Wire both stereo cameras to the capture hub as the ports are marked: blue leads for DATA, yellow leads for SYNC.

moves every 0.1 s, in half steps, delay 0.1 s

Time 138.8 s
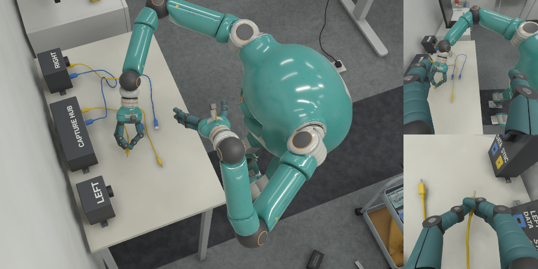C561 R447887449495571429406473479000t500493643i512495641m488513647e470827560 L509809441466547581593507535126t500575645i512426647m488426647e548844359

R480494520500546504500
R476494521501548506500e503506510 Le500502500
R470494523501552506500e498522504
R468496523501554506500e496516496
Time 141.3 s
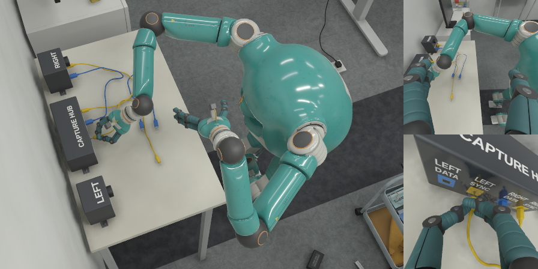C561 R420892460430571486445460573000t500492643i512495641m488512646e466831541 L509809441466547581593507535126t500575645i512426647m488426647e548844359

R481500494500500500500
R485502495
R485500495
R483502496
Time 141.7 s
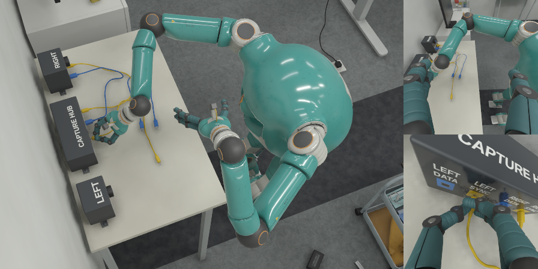C561 R419892459431571486445461573000t500492643i512495641m488512646e466831540 L509809441466547581593507535126t500575645i512426647m488426647e549844359

R481502494
R479502494
R479502494t500530480m500470485
R481502494
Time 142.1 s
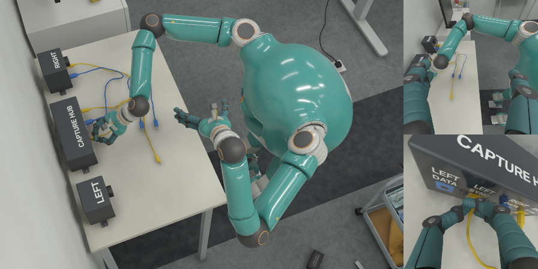C561 R418892459431571486445461573000t500492643i512495641m488512646e465831539 L509809441466547581593507535126t500575645i512426647m488426647e548844359

hold
hold
R488502497
R494502501
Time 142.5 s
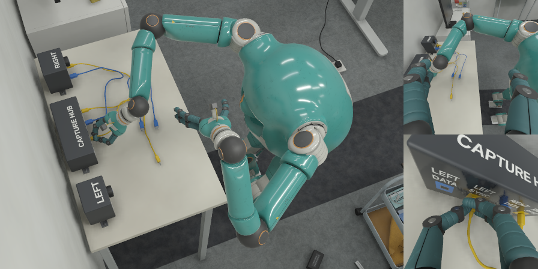C561 R418892459431571487445461573000t500493642i512495641m488513647e465831539 L510809441466547581593507535126t500575645i512426647m488426647e548844359

R496502500
hold
hold
R496502500
R498502502t500522486i500489493m500475488
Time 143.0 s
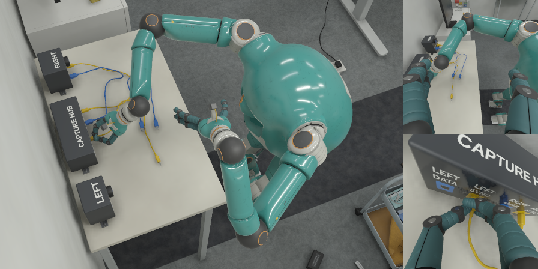C561 R418892459431571486445461573000t500493642i512495641m488513647e465831539 L509809441466547581593507535126t500575645i512426647m488426647e548844359

R498502504t500508496i500496498m500491497
Rt500499500i500501500m500501500
R497502506t500498500i500502500m500502500
R495502507t500498500i500503500m500503500
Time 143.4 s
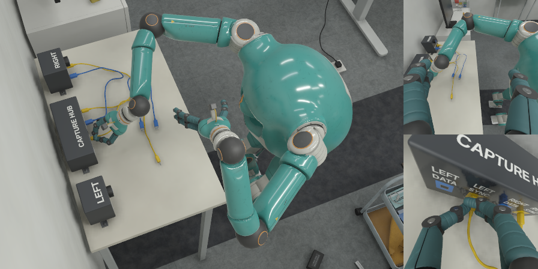C561 R418892459431571486445461574000t500491643i512497642m488514647e465831540 L509809441466547581593507535126t500575645i512426647m488426647e548844359

R497500506t500497500i500504500m500504500
R499496506t500489501i500517503m500507499
R509482509t500486502i500519504m500505499
R526466513t500488502i500515504m500501499
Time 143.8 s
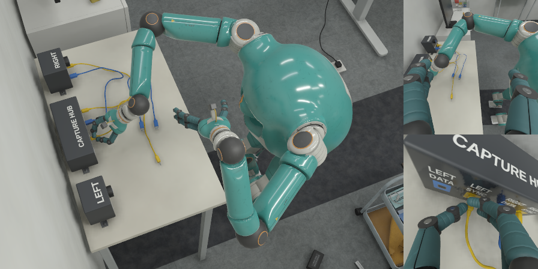C561 R418891460431571486445460573012t500484644i512506643m488519647e466831541 L509809441466547581593507535126t500575645i512426647m488426647e549844359

R542450518498490498500t500490502i500514503m500505500
R553448523498478496500t500497501i500510502
R549466529498464496500
R541490530495452494500
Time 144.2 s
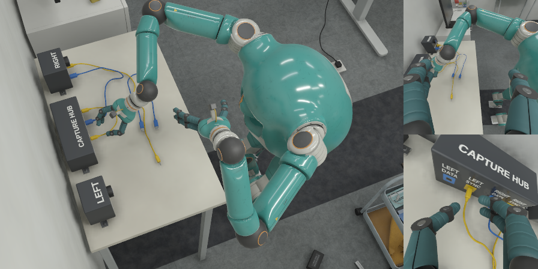C561 R427881465434571477436462567033t500473646i512522646m488524647e467825550 L509809441466547581593507535126t500575645i512426647m488426647e548844359

R537500530495446494500i500502500
R537502530495446494500e541482586
R537504530495446492500e544480574 Le502498498
R537506528495446492500e543482564
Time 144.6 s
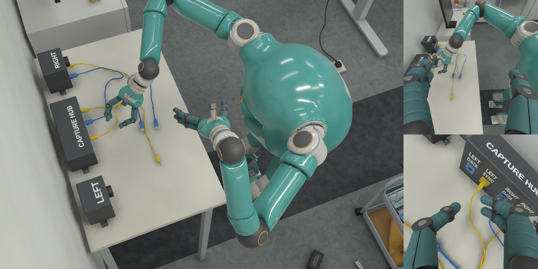C561 R436881471451573452413467538034t500474646i512524647m488525647e475821570 L509809441466547581593507535126t500575645i512426647m488426647e549844359

R533508527497448494500
R527504523498454496500
R524508522497456494500
R526514519499458494500
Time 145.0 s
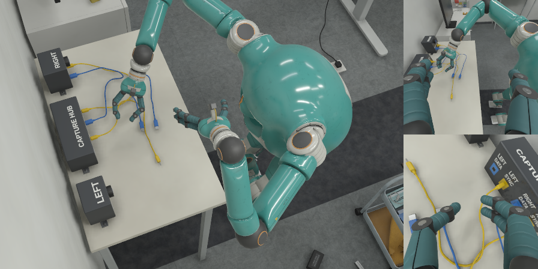C561 R444882477476573436404472504034t500474646i512525646m488525647e483819581 L509809441466547581593507535126t500575645i512426647m488426647e548844359

R526514519500458496500e508524519
R531518523499452494500e504536516
R533522525501448492500
R528518517499456494500
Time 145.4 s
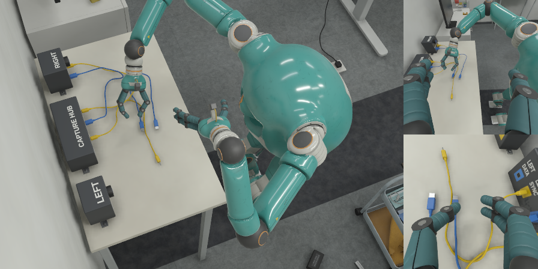C561 R450886482503573432407476471034t500474646i512525646m488525647e485823585 L509809441466547581593507535126t500575645i512426647m488426647e549844359

R521510512500468496500
R513508507500482498500
R504502502
R500500500500498500500
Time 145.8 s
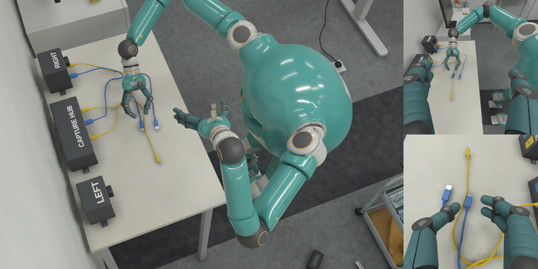C561 R454888484518572433414478454034t500474646i512525646m488525647e484827584 L509809441466547581593507535126t500575645i512426647m488426647e549844359

R500500500
hold
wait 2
R502500496t500505500i500495500m500495500
R503502490
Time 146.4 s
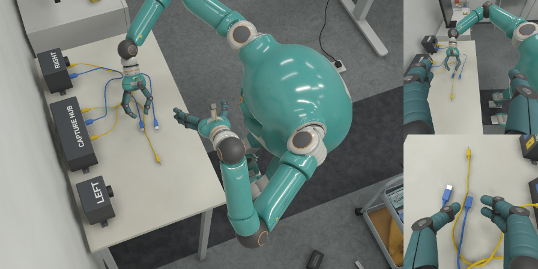C561 R455888484518572433414478453034t500474646i512525646m488525647e483827584 L509809441466547581593507535126t500575645i512426647m488426647e549844359

R507502485500502500500t500505500m500495500
R506502483t500505500i500495500m500495500
R505506485t500504499i500497499m500497499
R503510490500500498500t500515494i500489496m500488496
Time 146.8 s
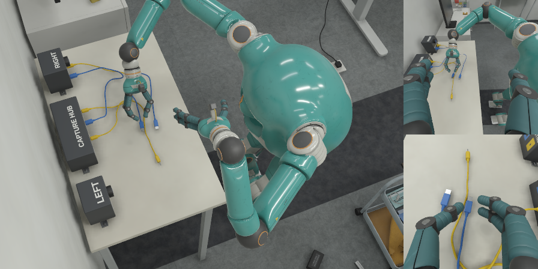C561 R456889481518572433414478454021t500481646i512519646m488519647e482827583 L509809441466547581593507535126t500575645i512426647m488426647e549844359

R502514496t500505498i500497499m500497499
R500516500t500512495i500491497m500491497
R500516500t500497502i500502501m500502501
R500516500t500493503i500503502m500503502
